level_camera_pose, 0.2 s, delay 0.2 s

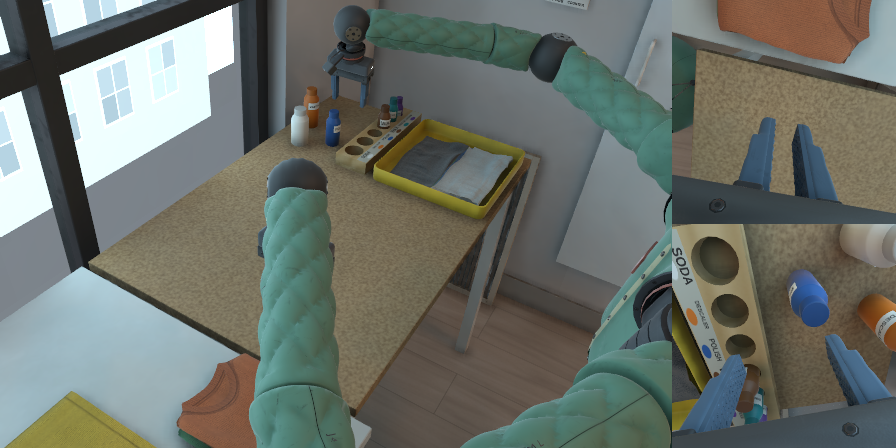R 80 737 1474, 4 99 16, -90 -3 43, 68. L -23 709 714, 0 100 0, -85 0 52, 16. Base. Camera 1661, 4 62 79, 100 -6 0
R520684618504599516410497543068 L494677428500600500415500552016 B500500500

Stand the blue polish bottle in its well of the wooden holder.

R513686619501600503413499550068
